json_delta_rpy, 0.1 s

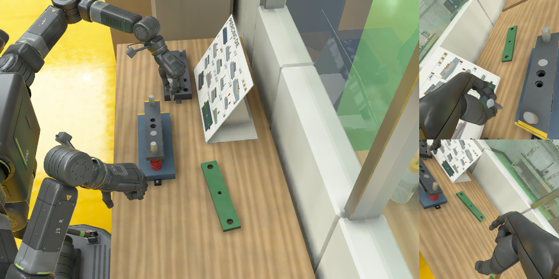R 368 -269 321, -1 0 -100, 91 42 -1, 49, tips 15 3 124, 15 90 125, 6 43 74, -10 40 66, -22 39 60. L 502 275 168, 0 1 -100, -73 68 1, 11, tips 15 -33 124, 25 -58 126, 7 -60 125, -10 -43 56, -22 -42 51. Base. Camera 476 -871 1163, 10 67 -74, 99 -13 1

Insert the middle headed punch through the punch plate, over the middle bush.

{"left": {"position": {"x": -14.5, "y": -23.5, "z": 4.2}, "rotation": {"roll": -0.1, "pitch": -0.3, "yaw": -1.8}, "grip": 0.00}}
